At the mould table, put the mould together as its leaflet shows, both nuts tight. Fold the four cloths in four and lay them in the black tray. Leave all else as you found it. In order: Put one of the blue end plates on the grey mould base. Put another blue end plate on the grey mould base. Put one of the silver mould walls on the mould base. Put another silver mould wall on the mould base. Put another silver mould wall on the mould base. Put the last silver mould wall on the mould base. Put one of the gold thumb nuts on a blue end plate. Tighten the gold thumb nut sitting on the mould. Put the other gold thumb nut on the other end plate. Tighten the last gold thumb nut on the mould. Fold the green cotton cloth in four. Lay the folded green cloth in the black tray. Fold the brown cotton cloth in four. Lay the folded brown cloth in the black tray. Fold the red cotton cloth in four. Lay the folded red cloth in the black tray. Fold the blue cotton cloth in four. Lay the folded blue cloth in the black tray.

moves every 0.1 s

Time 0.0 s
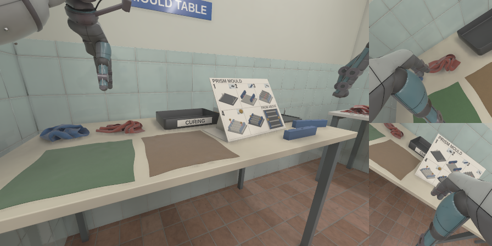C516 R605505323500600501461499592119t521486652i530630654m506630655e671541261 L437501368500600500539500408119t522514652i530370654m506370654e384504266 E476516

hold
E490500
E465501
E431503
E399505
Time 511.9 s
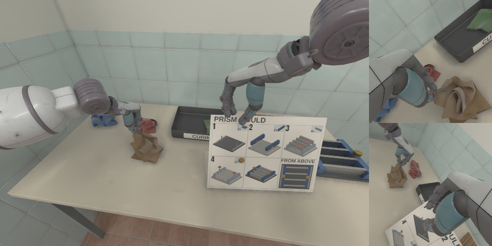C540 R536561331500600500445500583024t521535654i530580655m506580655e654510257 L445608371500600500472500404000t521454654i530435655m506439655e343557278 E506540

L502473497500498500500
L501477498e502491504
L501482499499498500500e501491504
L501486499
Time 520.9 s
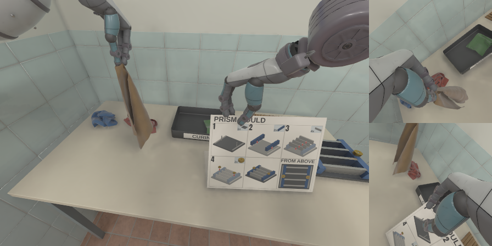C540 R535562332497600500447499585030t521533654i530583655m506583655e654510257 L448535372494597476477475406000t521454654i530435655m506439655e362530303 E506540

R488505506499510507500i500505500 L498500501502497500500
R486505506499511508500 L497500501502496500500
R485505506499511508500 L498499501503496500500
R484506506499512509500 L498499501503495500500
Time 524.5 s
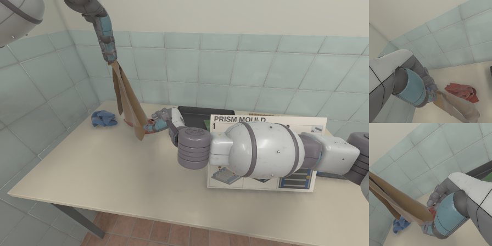C540 R469588356417542537540500592040t521528653i530588655m506589655e616575301 L439534378498600505535505406000t521454654i530435655m506439655e357529298 E506540

hold
hold
hold
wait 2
R498503502
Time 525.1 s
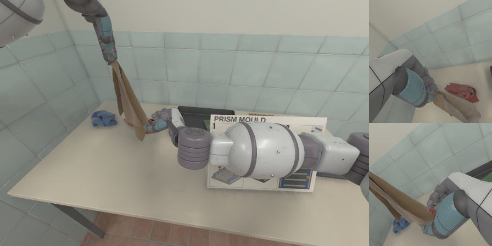C540 R468588356417542537540500592040t521528653i530588655m506589655e616575301 L439534378498600505535505406000t521454654i530435655m506439655e357529298 E506540

R495506505
R492509507
R491510508e490514501
R489512508e488523498
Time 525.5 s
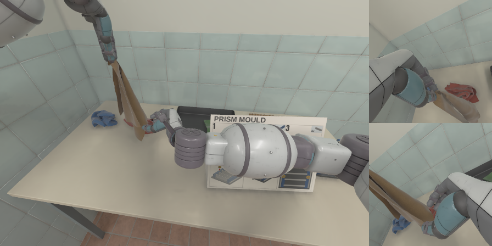C540 R466591358417542537540500592040t521528653i530588655m506589655e613578302 L439534378498600505535505406000t521454654i530435655m506439655e357529298 E506540

R488512509e486523499
R486511508e485515503
R484508506
R481505504
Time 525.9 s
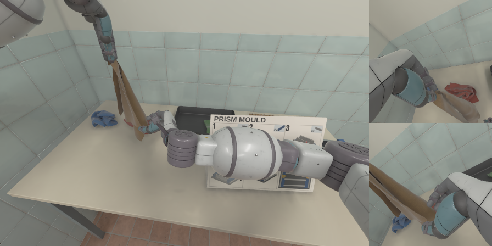C540 R460595361417542536540500592040t521528653i530588655m506589655e607585303 L439534378498600505535505406000t521454654i530435655m506439655e357529298 E506540

R481504503
R481503502e482502508
R483502501
R486501501
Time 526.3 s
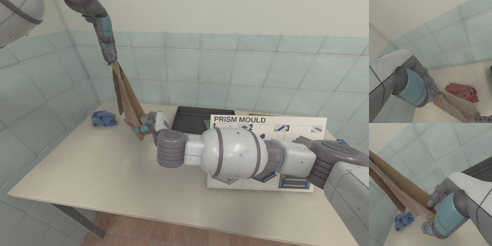C540 R453597362417542537540500592040t521528653i530588655m506589655e600587306 L439534378498600505535505406000t521454654i530435655m506439655e357529298 E506540

R488503500
R490501501
R493501501
R496501500
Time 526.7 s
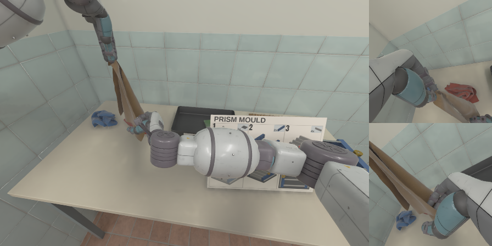C540 R449597363417542537540500592040t521528653i530588655m506589655e596589307 L439534378498600505535505406000t521454654i530435655m506439655e357529298 E506540

hold
R500500500
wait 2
R500500501t500506500i500496500m500496500
Rt500507500i500495500m500495500
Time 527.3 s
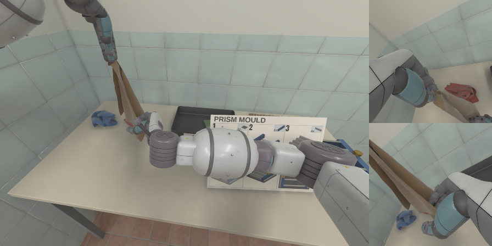C540 R448598363417542537540500592038t521529654i530587655m506588655e595589307 L439534378498600505535505406000t521454654i530435655m506439655e357529298 E506540

R500500502t500507500i500495500m500495500
R500500502t500505500i500495500m500495500
R500500502t500505500i500495500m500495500
R501500502t500505500i500495500m500495500e501496502
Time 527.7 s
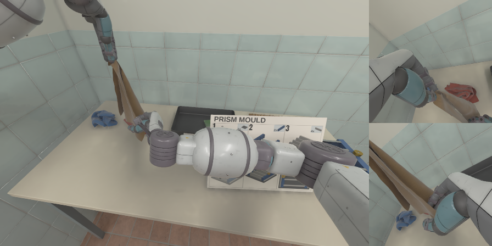C540 R448598364417542537540500592024t521537654i530581655m506581655e595589307 L439534378498600505535505406000t521454654i530435655m506439655e357529298 E506540

R501500502t500505500i500495500m500495500
R501500502t500505500i500495500m500495500
R500500502t500505500i500495500m500494500
R500500502t500505500i500495500m500494500
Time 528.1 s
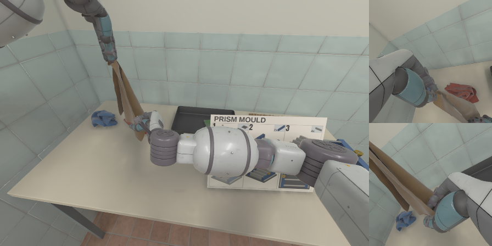C540 R449597364417542537540500592011t522543654i530575655m506575655e596588307 L439534378498600505535505406000t521454654i530435655m506439655e357529298 E506540

R500500502t500505500i500494500m500494500
R500500502t500505500i500494500m500494500
Rt500505500i500494500m500494500
Rt500506500i500494500m500494500
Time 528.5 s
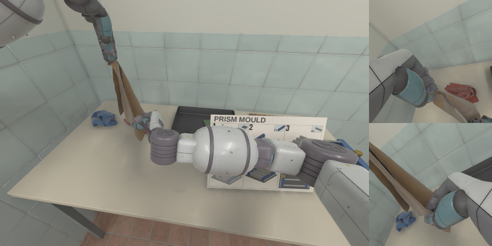C540 R449598365417542537540500592000t522548654i530568655m506567655e596588307 L439534378498600505535505406000t521454654i530435655m506439655e357529298 E506540

Rt500506499i500493499m500494499
Rt500505499i500495499m500499499
Rt501515495i499489496m500496498
Rt502526490i499483493m500493496
